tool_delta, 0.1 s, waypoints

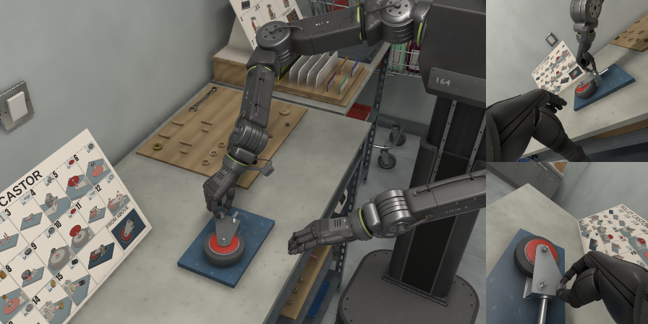R -53 866 926, 0 100 0, -79 0 -61, 2, tips 13 29 104, 16 48 105, 6 38 59, -8 34 53, -18 33 47. L 152 822 761, -29 96 3, 95 29 -11, 81, tips 13 10 103, 18 -89 104, 3 -90 105, -11 -90 102, -24 -88 86. Base. Camera 938, 0 61 79, 100 0 0

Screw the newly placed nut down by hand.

R500500500499500501499t502498499i498502500m500500500r500500500l500501499 L500500500 B500500500
